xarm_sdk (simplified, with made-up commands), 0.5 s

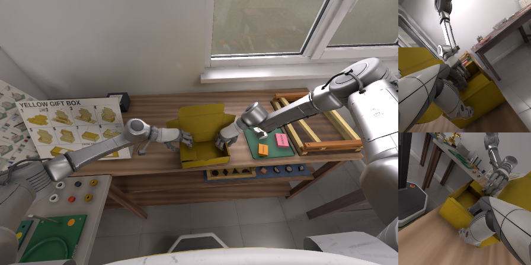R 568 -171 23, 0 6 -100, -20 98 6, 3, tips 18 43 132, 25 64 135, 7 62 134, -11 60 130. L 552 40 68, 5 -37 -93, -5 93 -38, 51, tips 13 -18 134, 25 -86 135, 6 -84 135, -11 -84 131. Base. Camera 132 -6 701, 62 -5 -78, -8 -100 0
right.set_servo_cartesian([568.1, -171.3, 22.9, 176.4, 0.9, -168.2])
right.set_gripper_position(27)
right.move_thumb(17.6, 43.3, 131.9)
right.move_index(24.6, 63.7, 134.9)
right.move_middle(7.5, 62.0, 134.0)
right.move_ring(-11.2, 60.4, 129.8)
left.set_servo_cartesian([551.8, 39.8, 68.0, -157.9, 1.8, -176.2])
left.set_gripper_position(417)
left.move_thumb(13.2, -18.0, 134.3)
left.move_index(25.4, -85.8, 135.5)
left.move_middle(6.5, -84.3, 135.5)
left.move_ring(-11.1, -83.7, 131.0)
base.move(0.0, 0.0, 0.0)

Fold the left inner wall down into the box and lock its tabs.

right.set_servo_cartesian([567.9, -171.0, 22.0, 176.4, 0.9, -168.2])
right.set_gripper_position(2)
right.move_thumb(9.6, 69.4, 119.8)
right.move_index(21.8, 43.9, 126.2)
right.move_middle(5.8, 53.8, 129.5)
right.move_ring(-11.1, 57.9, 128.7)
left.set_servo_cartesian([553.1, 41.9, 37.7, -167.7, 1.1, -177.6])
left.set_gripper_position(331)
left.move_thumb(14.4, -27.1, 133.3)
left.move_index(24.6, -80.2, 135.5)
left.move_middle(6.5, -83.0, 135.3)
left.move_ring(-11.1, -79.7, 131.0)
